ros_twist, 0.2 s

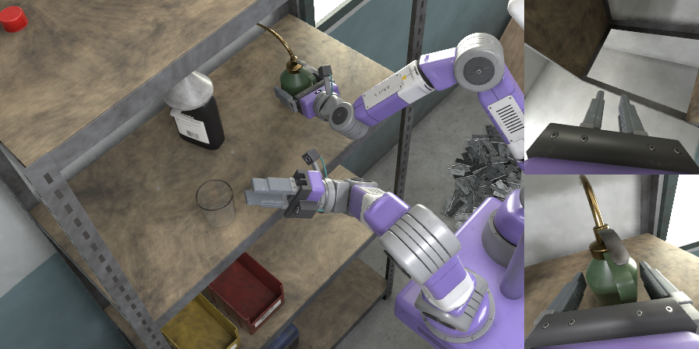R 634 -26 1281, 95 -20 -24, -21 -98 0, 94. L 377 340 1455, 50 75 44, 26 35 -90, 28. Camera -181 720 2419, 48 -35 -80, -70 -71 -11

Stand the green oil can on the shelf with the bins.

right_twist: {linear: {x: 0.002, y: -0.002, z: 0.003}, angular: {x: 0.00, y: 0.00, z: 0.00}}
right_gripper: {position: 0.054}
left_twist: {linear: {x: 0.000, y: 0.000, z: 0.000}, angular: {x: 0.00, y: 0.00, z: 0.00}}
left_gripper: {position: 0.028}
